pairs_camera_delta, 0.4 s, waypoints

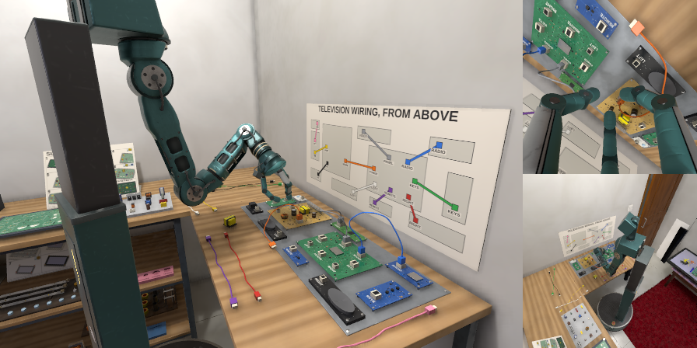R 78 72 927, 41 89 22, -46 -1 89, 34, tips 0 -25 152, 21 12 152, -22 13 152. Base. Camera 1294, -5 -96 -28

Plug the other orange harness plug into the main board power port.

position x=-60 y=+46 z=-12 rotation rx=-25.0 ry=+8.2 rz=-10.9 grip=-1 thumb thumb_x=+0 thumb_y=-1 thumb_z=+0 index index_x=+0 index_y=+0 index_z=+0 middle middle_x=-1 middle_y=+0 middle_z=+0 | base forward=+0 left=+0 turn_left=+0.0
